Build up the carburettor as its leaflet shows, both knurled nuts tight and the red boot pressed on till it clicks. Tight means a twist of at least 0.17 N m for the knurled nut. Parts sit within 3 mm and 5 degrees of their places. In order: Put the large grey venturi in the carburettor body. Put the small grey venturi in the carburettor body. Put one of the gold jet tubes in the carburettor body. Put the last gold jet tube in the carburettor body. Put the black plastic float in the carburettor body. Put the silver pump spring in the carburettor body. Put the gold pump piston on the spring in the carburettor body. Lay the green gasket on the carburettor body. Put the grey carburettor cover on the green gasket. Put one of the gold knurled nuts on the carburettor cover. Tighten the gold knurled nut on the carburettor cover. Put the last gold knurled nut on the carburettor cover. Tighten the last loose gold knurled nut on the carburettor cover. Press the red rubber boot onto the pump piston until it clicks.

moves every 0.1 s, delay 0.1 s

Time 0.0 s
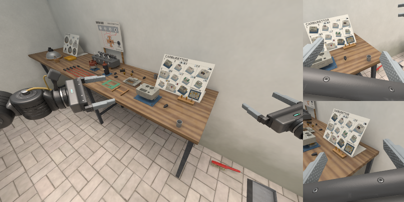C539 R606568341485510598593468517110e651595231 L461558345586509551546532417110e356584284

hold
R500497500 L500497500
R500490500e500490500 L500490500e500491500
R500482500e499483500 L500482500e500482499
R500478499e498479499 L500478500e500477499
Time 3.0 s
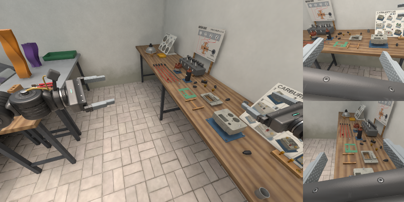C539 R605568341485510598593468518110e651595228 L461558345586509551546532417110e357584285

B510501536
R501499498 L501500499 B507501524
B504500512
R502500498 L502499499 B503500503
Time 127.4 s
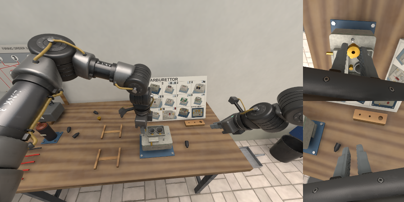C539 R576610342472582550587500549014e646536276 L491619342500600500510500600024e435527336

L499510500
L499508500
L499506499
L500506500
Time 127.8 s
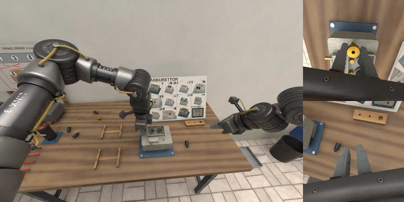C539 R576610342472582550587500549014e646536276 L490624342500600500510500600024e435530337

L500504500
hold
hold
L500501500500522500500
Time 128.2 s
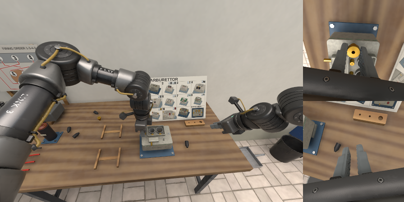C539 R576610342472582550587500549014e646536276 L490625342500600500510500600024e435531337

L500501500500544500500e503492498
L501501500500557500500
L501501499500558500500
L501501499500559500500e506490497
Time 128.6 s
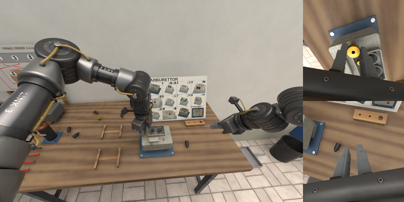C539 R576610342472582550587500549014e646536276 L491625342500600500554500584024e436529336

L501501499500558500500
L501501498500558500500
L501501498500558500500e506490497
L500501498500559500500
